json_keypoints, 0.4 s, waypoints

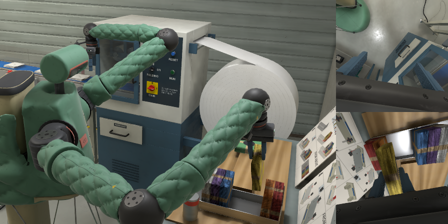R 812 -331 254, 18 9 -98, -92 38 -14, 31. L 80 648 283, 0 0 -100, 0 100 0, 110. Base. Camera 452 -1373 837, 4 92 -38, 100 -3 4
{"right": {"points": [789.9, -341.9, 371.1, 835.4, -340.8, 257.2, 788.6, -321.6, 250.1]}, "left": {"points": [80.4, 647.6, 403.4, 80.1, 712.5, 283.4, 80.1, 582.5, 283.5]}, "base": [0.0, 0.0, 0.000]}

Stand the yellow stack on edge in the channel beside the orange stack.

{"right": {"points": [791.9, -344.9, 297.3, 835.0, -343.6, 182.9, 792.2, -325.0, 176.7]}, "left": {"points": [79.8, 647.4, 403.5, 79.7, 712.3, 283.4, 79.7, 582.3, 283.5]}}
